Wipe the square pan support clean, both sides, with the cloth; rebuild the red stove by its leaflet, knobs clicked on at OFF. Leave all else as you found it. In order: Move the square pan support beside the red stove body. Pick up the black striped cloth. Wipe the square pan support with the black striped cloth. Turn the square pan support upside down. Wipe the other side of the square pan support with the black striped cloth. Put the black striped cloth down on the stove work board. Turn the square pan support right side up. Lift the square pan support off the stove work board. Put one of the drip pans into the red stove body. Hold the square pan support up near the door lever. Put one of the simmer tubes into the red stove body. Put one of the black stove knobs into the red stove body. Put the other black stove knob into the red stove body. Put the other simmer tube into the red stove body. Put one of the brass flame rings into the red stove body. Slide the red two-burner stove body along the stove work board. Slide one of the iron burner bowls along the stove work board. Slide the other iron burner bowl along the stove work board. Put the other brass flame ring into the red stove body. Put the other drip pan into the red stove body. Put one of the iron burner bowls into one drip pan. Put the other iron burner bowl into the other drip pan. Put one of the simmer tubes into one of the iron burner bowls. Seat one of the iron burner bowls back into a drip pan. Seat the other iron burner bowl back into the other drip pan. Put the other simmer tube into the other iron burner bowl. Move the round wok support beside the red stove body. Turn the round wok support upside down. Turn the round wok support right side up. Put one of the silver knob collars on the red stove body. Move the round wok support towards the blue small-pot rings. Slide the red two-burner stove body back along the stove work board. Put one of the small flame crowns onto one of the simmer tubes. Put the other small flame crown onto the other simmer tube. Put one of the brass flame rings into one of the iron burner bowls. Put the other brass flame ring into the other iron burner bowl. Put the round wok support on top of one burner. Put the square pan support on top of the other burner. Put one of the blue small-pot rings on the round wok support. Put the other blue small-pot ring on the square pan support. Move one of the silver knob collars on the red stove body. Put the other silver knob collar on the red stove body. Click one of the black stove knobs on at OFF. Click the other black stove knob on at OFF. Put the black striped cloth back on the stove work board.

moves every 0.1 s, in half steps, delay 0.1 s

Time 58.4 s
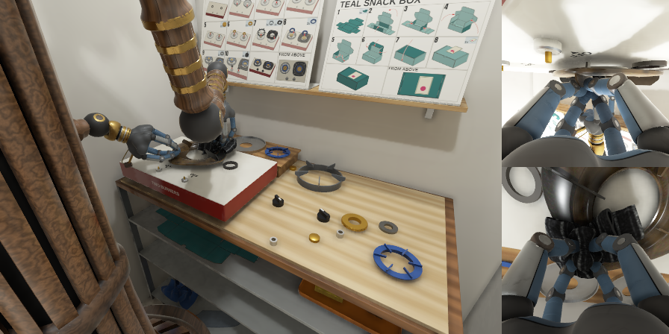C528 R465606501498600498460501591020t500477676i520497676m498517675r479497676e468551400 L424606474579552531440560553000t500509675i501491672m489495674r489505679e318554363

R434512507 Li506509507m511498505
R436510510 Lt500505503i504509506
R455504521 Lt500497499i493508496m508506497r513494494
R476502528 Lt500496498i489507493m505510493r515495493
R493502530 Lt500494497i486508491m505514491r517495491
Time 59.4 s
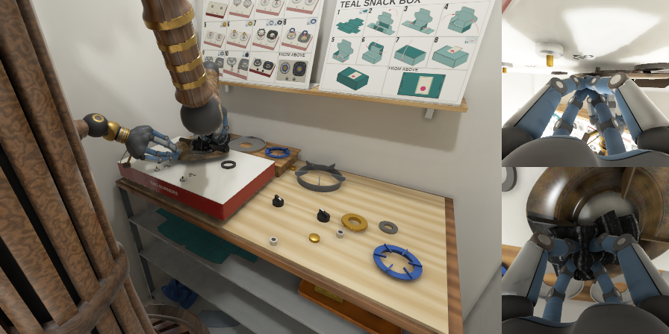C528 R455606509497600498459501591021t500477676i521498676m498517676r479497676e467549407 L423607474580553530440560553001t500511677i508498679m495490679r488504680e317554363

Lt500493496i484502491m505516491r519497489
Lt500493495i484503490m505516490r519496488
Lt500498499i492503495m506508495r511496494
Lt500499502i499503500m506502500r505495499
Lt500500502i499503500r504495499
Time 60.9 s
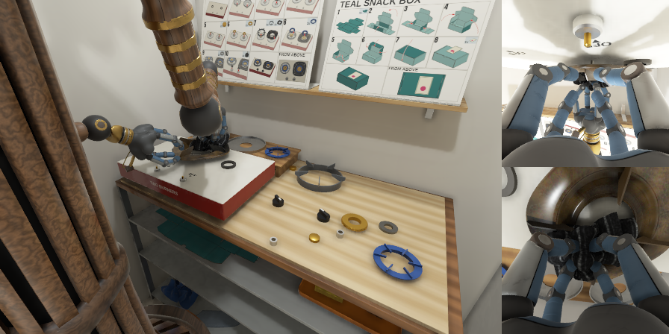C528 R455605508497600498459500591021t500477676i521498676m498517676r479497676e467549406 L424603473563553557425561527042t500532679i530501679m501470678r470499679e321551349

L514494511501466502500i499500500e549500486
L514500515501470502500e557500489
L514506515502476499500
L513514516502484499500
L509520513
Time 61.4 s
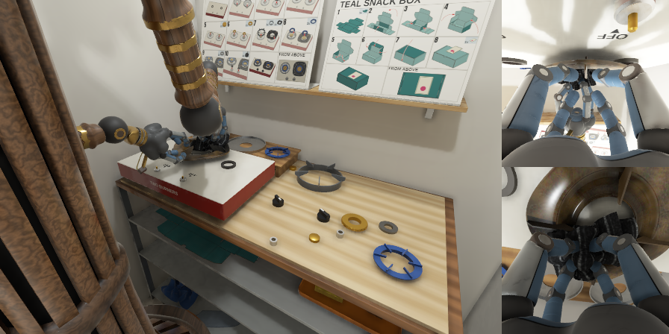C528 R455605508497600498459500591021t500477676i521498676m498517676r479497676e467549406 L428603478544553573420560505039t500530679i530500679m500470678r470499679e334551344

L505518511500498500500
L504518507t500499501i499501501m500502501r503501500
L504518507t500498501i498501501m500504500r505501500
L503518505t500500502i499502502m500504500
Lt500500503i499503502m500505500r505500500
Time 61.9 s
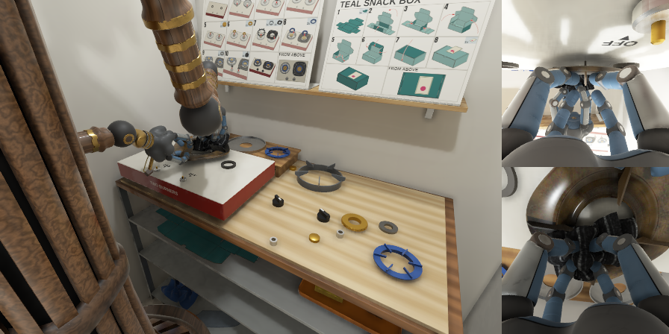C528 R455605508497600498459500591021t500477676i521498676m498517676r479497676e467549406 L430606481542552574420560502030t500522676i523497677m500472679r472500679e338551347

Lt500501503i499503502m500505500r505500500
Lt500501503i498504502m500505500r505500500
Lt500500503i498504502m500505500r506500500
Lt500505502i497504501m500505500r506500500
Li496504501m500505500r506500500
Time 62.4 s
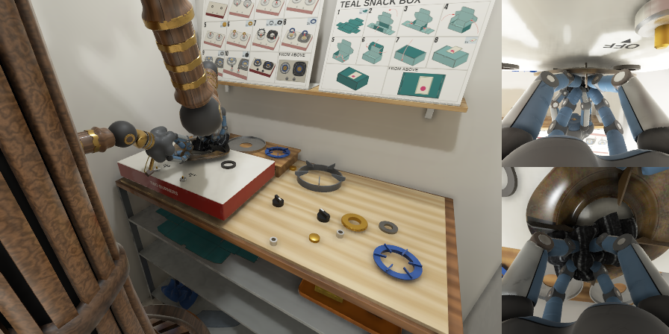C528 R455605508497600498459500591021t500477676i521498676m498517676r479497676e467549406 L430606481542553574420560502017t500516677i518496678m500479679r479500679e338552348

Li496504501m500506500r506500500
Li496503501m500506500r506500500
Li495502500m500506500r506500500
Lm500506499r507500499
Li499501499m500507499r502500499
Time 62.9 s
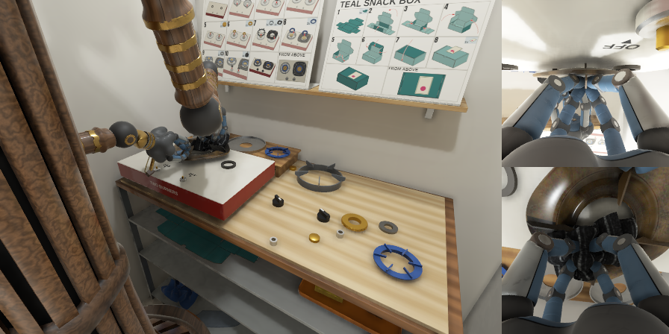C528 R455606508497600498459500591021t500477676i521498676m498517676r479497676e467549406 L430607481542553574420560502009t500515675i512499680m500486680r487500680e338552348

Lt500505503i496501498m501504498r505499498
Lt500491496i475501484m501524484r525499484
Lt500478485i457501465m501542464r544499464
Lt500469475i447500447m501552447r553499446
Lt500471476m501550449
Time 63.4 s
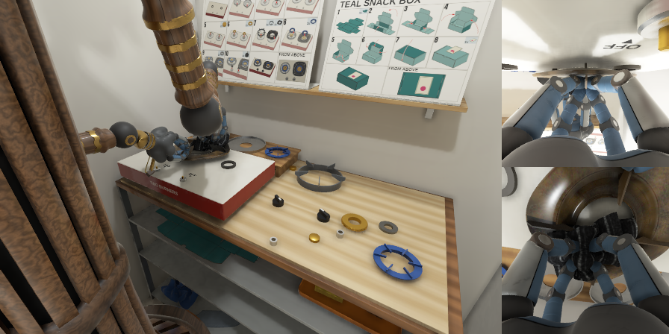C528 R455606508497600498459500591021t500477676i521498676m498517676r479497676e467549406 L430607481542552574420561502003t500513675i509500679m499490679r490501679e338552348

R504500498500496500500 Lt500472477i449500448r551498448
R508502498500492500500
R516502496498486501500 Li449500449m502549451
R523502497498478501500
R530502498498472501500
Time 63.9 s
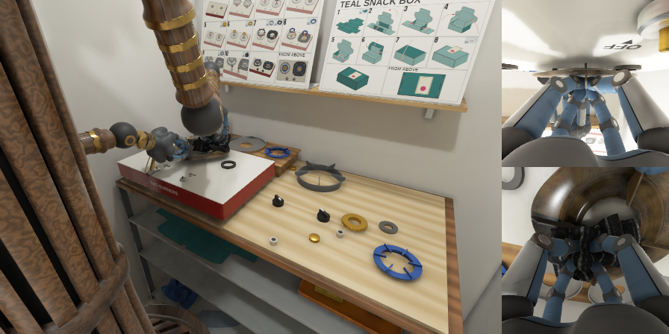C528 R457606507497600498451501587021t500477676i520498676m498517676r479496676e467549406 L430607481542552574421561503002t500512674i509499679m499491678r490502679e338552348

R534502496498470501500
R529504496498470501500
R519508497498474501500
R505508502497480499500
R495506507497486499500
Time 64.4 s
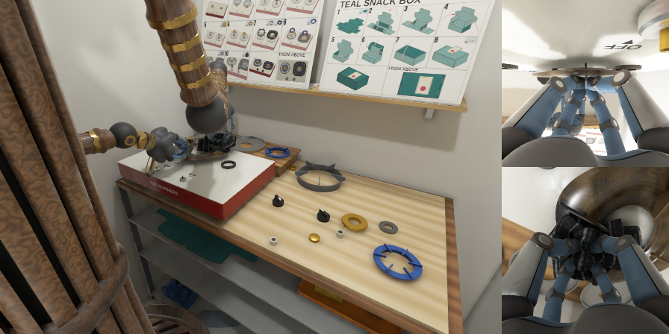C528 R464606507497600496431501573020t500478676i520500676m496517676r478495676e470548407 L431607481542552574421561503002t500512674i509499679m499491678r490502679e338552348

R493506517
R496504522
R509502522i456500462 Li449500448r551497448
R520502517
R527502504
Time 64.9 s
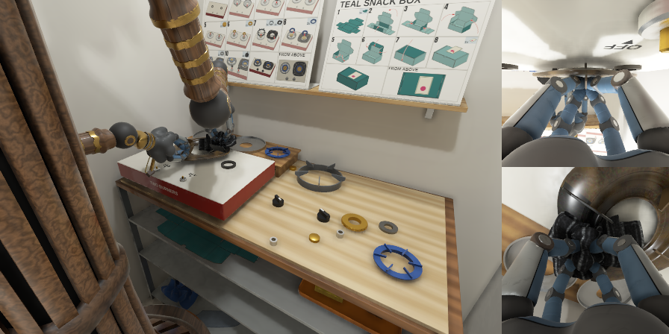C528 R465605512498600495428502570020t500478676i520500676m495517675r478495676e472546412 L431607481542552574421561503002t500512674i509499679m499490678r490502679e338552348

R527502491
R515504481
R498506474
R483508475
R470508481
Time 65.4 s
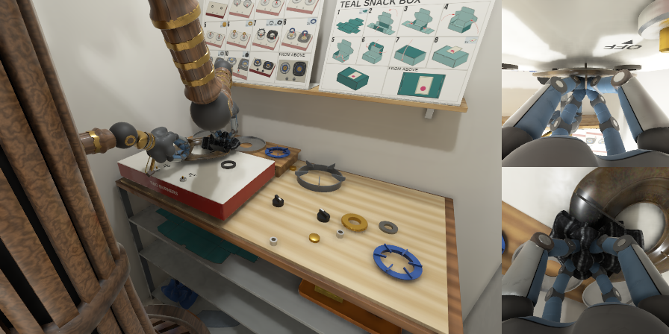C528 R468605509497600495428501570020t500478676i519500675m495517675r478495676e473547410 L430607481542552574421561503002t500512674i509499679m499491678r490502679e338552348

R464508491
R466506499 Lm503549451r551496448
R475506504
R482506505
hold
